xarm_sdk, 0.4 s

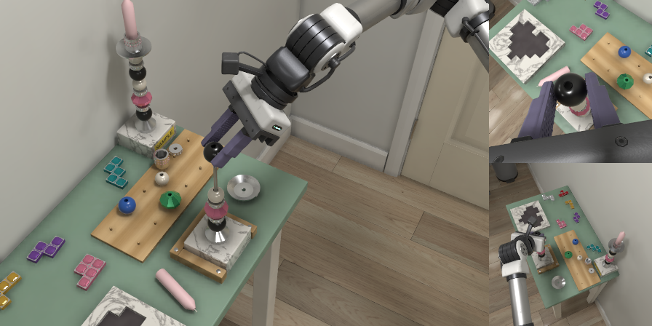R 741 199 265, 49 48 -73, 73 -68 4, 32. Camera 447 782 977, 26 -61 -75, -92 -40 1
arm.set_servo_cartesian([740.9, 198.6, 265.4, 177.0, -43.1, 49.1])
arm.set_gripper_position(245)

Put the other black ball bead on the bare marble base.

arm.set_servo_cartesian([740.8, 198.5, 246.1, 176.9, -43.1, 49.2])
arm.set_gripper_position(199)
